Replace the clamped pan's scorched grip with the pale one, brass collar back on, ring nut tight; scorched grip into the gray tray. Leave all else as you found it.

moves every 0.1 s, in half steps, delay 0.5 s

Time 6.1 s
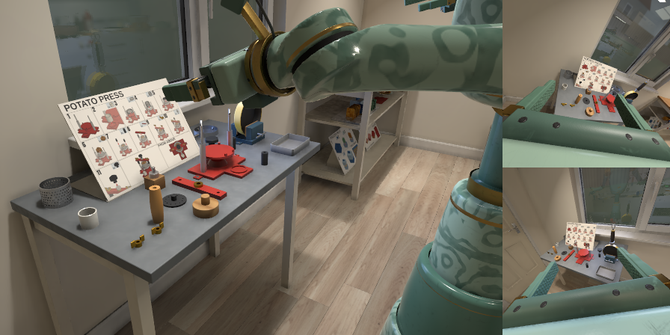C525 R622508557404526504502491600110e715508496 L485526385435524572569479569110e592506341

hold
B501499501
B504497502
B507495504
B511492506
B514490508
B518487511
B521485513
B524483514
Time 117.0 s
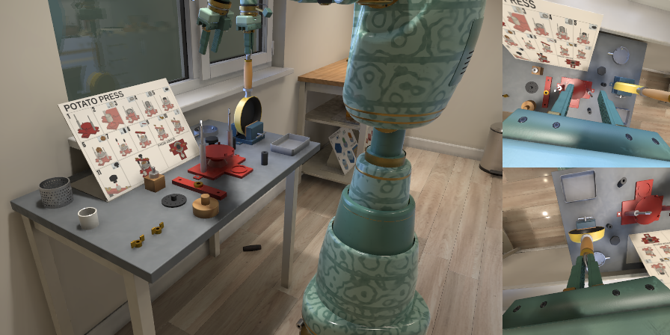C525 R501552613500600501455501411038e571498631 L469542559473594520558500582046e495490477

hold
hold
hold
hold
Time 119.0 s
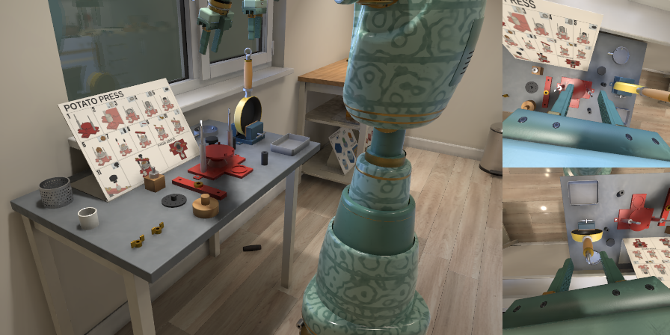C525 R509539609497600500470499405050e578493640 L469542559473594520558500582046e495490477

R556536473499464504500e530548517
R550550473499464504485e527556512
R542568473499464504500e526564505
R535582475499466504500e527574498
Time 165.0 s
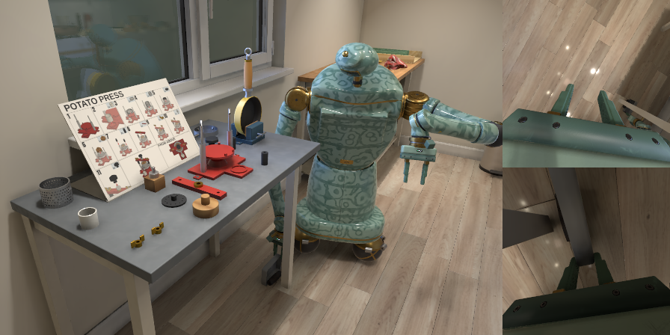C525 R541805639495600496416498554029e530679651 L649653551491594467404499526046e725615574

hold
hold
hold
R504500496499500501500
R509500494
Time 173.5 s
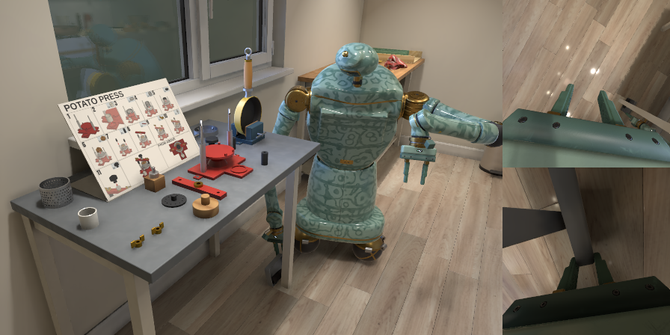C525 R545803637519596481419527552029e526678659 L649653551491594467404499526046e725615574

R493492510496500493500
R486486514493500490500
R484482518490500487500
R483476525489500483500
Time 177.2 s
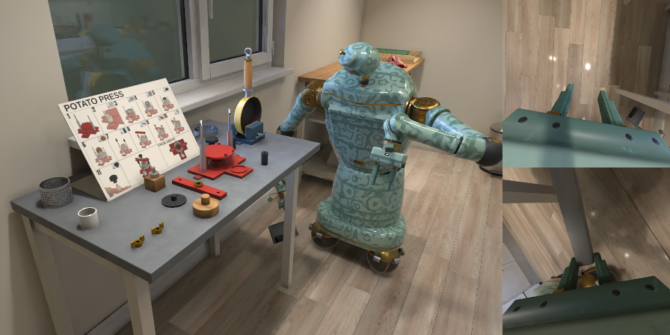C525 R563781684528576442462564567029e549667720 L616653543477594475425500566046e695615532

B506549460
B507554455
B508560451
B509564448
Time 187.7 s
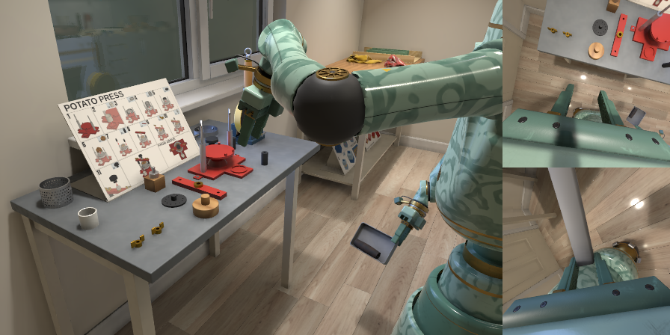C525 R631701521447577464560564548029e676589525 L500573446471594519553499585046e524531364

hold
R495490502501504503500
R488478505499508506500
R480464507499512511500
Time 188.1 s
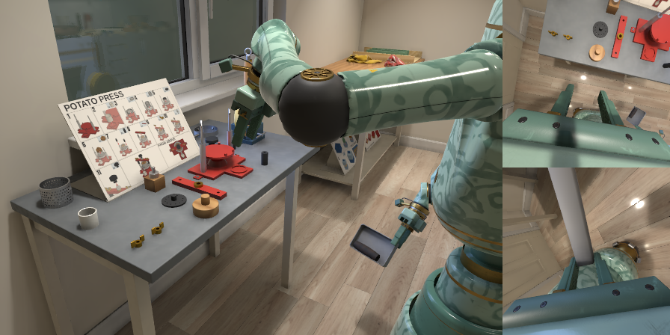C525 R630701519446576464560564547029e676589523 L499573445472594519554499584046e523531364

R474454511498516512500
R466442513499520515500
R459432517498524517500
R454422518497528521500
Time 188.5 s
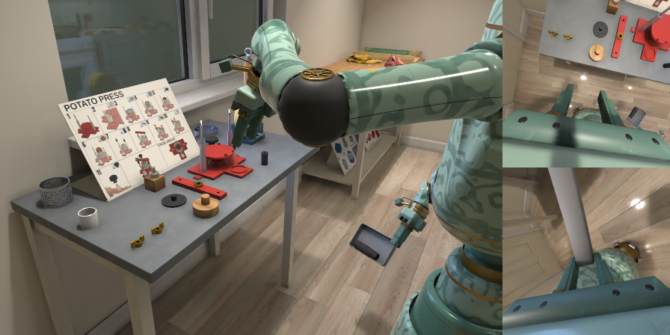C525 R629699520444576466561565545029e678588524 L499573446472594519554499584046e523531364

R451416519497530523500
R450414521497530523500
R450412521498530524500
R451414519498530524500
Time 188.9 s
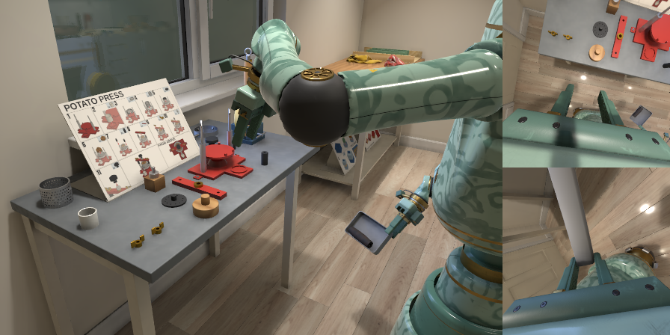C525 R622687523433569474560572535029e688583527 L499573446472594519554499584046e523531364

R453414520497532523500
R453414520497532523500
R455414521498530524500
R454412523498532524500
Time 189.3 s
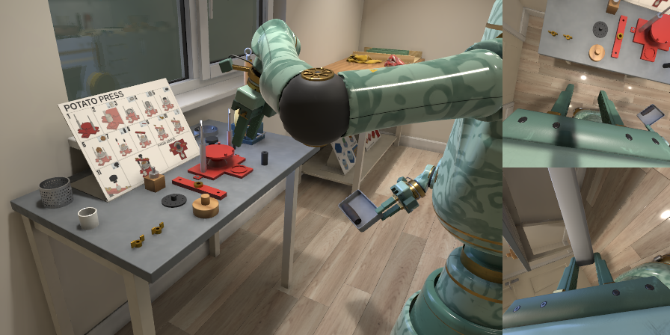C525 R610667528417556492553582519029e698579523 L499573446472594519554499584046e523531364

R455414521497532521500
R455414521497532521500
R454416523498530524500
R448424529501530523500
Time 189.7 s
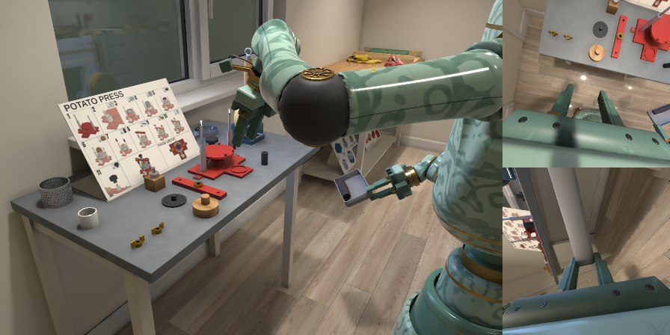C525 R601650532410543509544590507029e704581513 L499573446472594519554499584046e523531364

R440438536502528522500
R432458541503524520500
R430476544504520518500
R430490546506516515500
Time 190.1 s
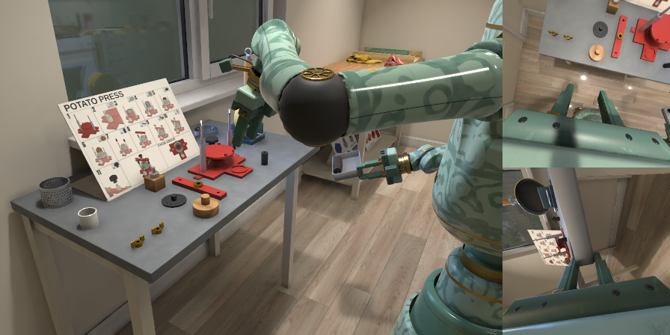C525 R589630538409528532528596495029e703587498 L499573446472594519554499584046e523531364

R431498547507512513500
R432500545507512513500
R436502543508512511500
R441506537507508508500
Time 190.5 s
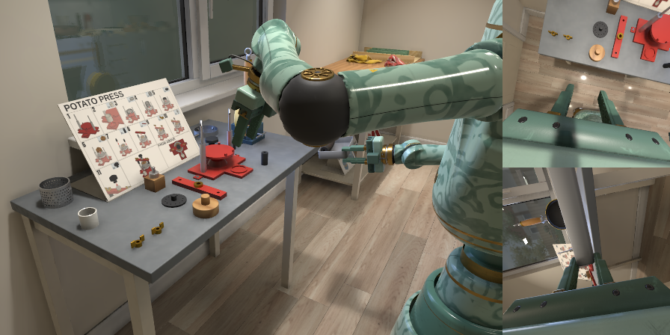C525 R576623546413516547515599493029e686596487 L499573446471594519554499584046e523531364

R449512531503506506500
R460516524
R469518520502502501500
R476518514
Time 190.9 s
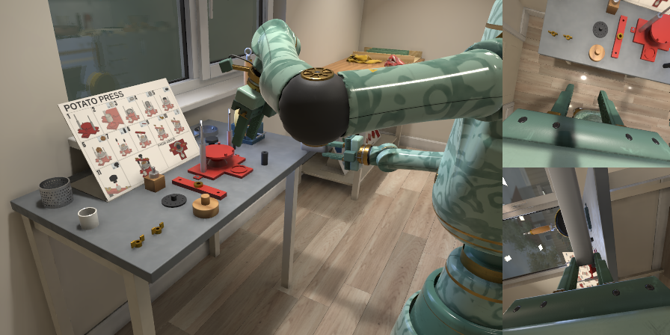C525 R562622556417505555505600497029e665601486 L499573446471594519554499584046e523531364

R482516513
R489508508
hold
hold
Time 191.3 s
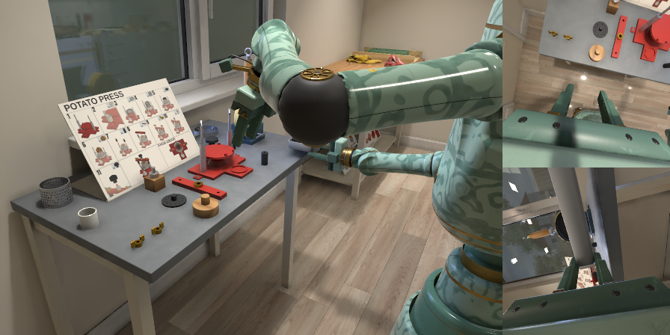C525 R553626562418502558501600499029e651601488 L499573446471594519554499584046e523531364

hold
hold
hold
R503498499
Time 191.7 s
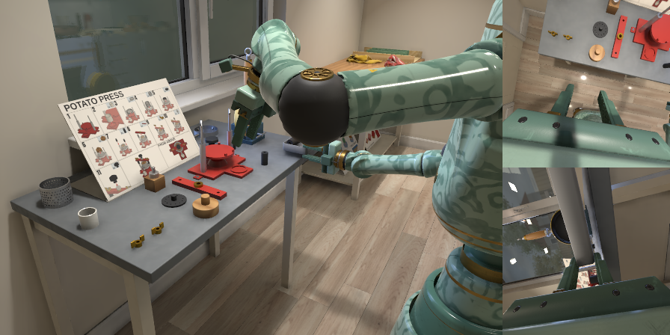C525 R550628564418502558502600499029e647600491 L499573446472594519554499584046e523531364

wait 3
R500500500
R500504500
R497508501
R497510501
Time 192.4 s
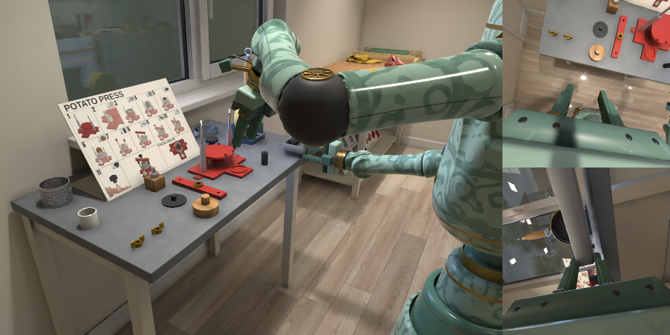C525 R550628564418502558502600499029e648600490 L499573446472594519554499584046e523531364

R497510501
R499508502
R499506502
R500506500
R500506500
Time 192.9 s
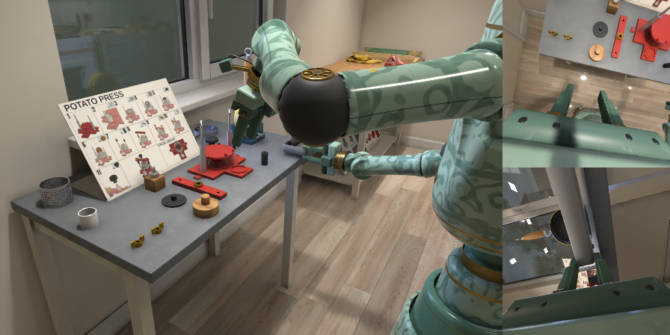C525 R549630564418502558501600499029e646600491 L499573446472594519554499584046e523531364

R501506498502500501500
R503506499
R500498500500500500500
R500498500499500497500
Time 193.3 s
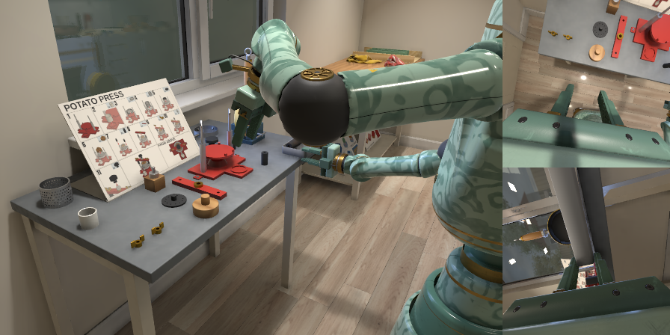C525 R549632564418501558501600499029e645600492 L499573446472594519554499584046e523531364

hold
hold
hold
hold
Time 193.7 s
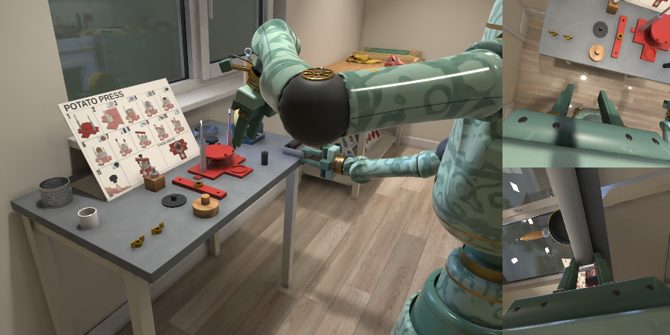C525 R549632564418500558500600500029e644599492 L499573445472594519554499584046e523531364

R503502499
R503502499500500500521
hold
R500502500
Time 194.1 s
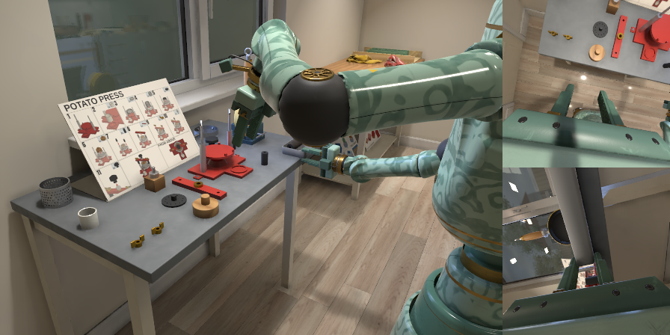C525 R549632564418501558501600499029e645599492 L499573446472594519554499584046e523531364

hold
R501498498
R514496492
R527498483
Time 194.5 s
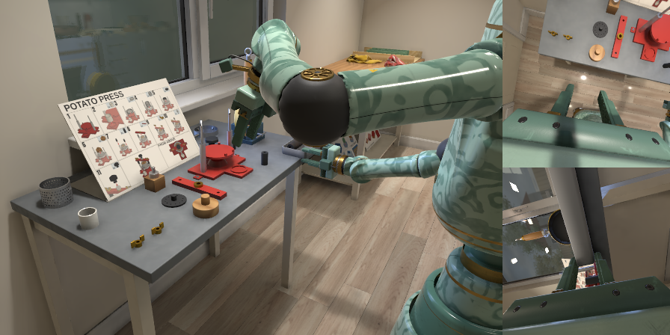C525 R549632564418501558500600499050e645599492 L499573446472594519554499584046e523531364

R537496479
R540496481
R538496500
R535496524502500501460
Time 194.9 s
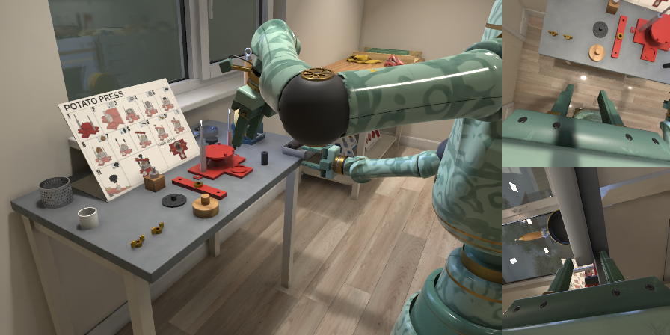C525 R550632563418501558501600499050e646600491 L499573446472594519554499584046e523531364

R531496535502500501460
R527496538500500500462
R523496537
R518496535
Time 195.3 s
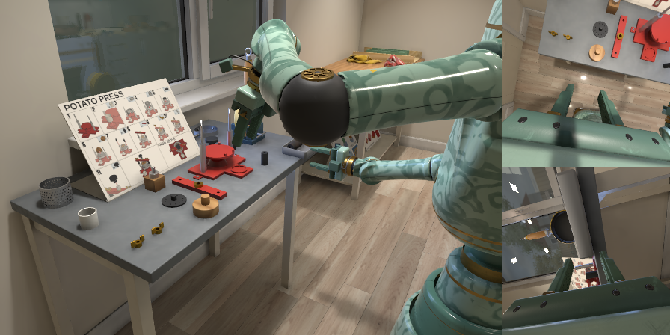C525 R558632560418501558501600499050e654601487 L499573445472594519554499584046e523531364

R508498532
R496498528
R491498525
R489498521
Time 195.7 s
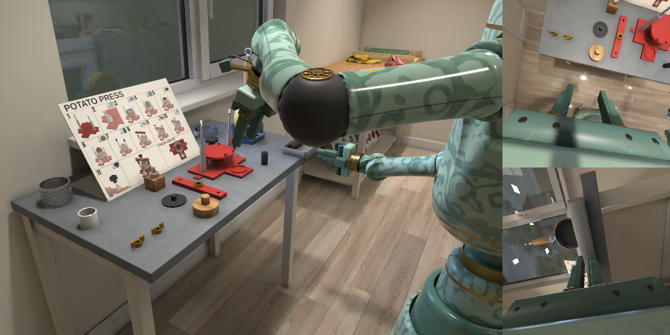C525 R564631568418501558501600499000e658601493 L499573446472594519554499584046e523531364

R483500518
R481498515
R479498514
R479498514
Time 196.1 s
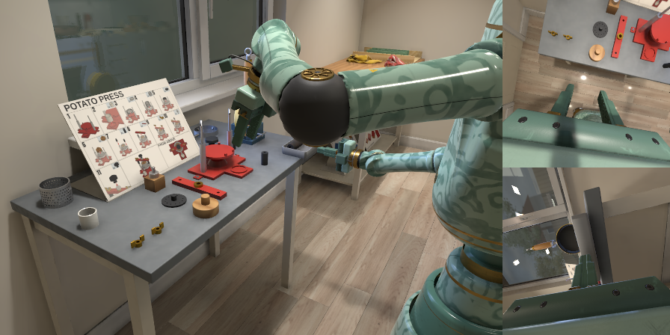C525 R564631575418501558501600499000e657600499 L499573446472594519554499584046e523531364

R479500514
R479500514
R479500514
R480498512
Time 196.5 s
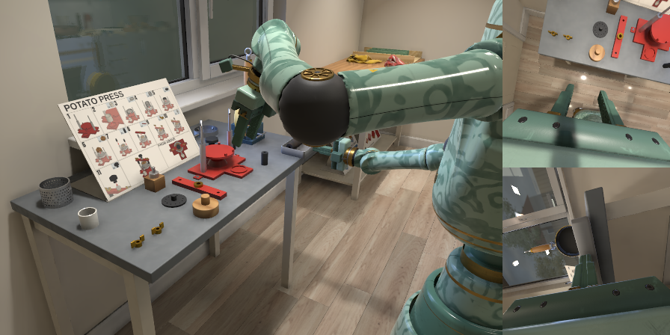C525 R560631578418501558501600500000e653599502 L499573446472594519554499584046e523531364

R480498512
R483498511
R490500506
hold
